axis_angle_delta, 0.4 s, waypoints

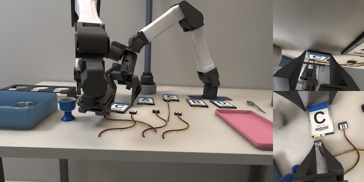R 340 -156 21, -36 8 -93, 26 96 -2, 23. L 224 -106 13, 62 -17 -77, 26 96 0, 75. Camera 938 -71 224, -97 2 -23, 1 100 4

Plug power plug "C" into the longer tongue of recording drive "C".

right position: -0.1 0.1 -0.1; rotation: 0.86 0.31 -0.40 0.3; gripper: 1.8
left rotation: -0.80 -0.57 0.20 0.1; gripper: 6.4
